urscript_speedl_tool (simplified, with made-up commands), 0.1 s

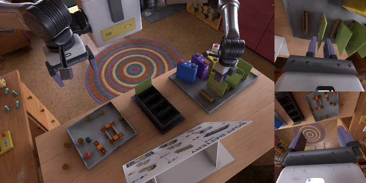R -215 373 371, 0 100 0, -88 0 -48, 94. L 330 682 579, 0 100 0, 82 0 57, 24. Base. Camera 799, -8 79 61, 100 10 0

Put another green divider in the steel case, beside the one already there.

right: speedl(in_tool([0.000, 0.000, 0.000, 0.00, 0.00, 0.00]), a=5)
right: rq_move(0)
left: speedl(in_tool([-0.006, -0.004, 0.048, 0.00, 0.00, 0.00]), a=5)
left: rq_move(189)
set_base([0.000, 0.000, 0.00])
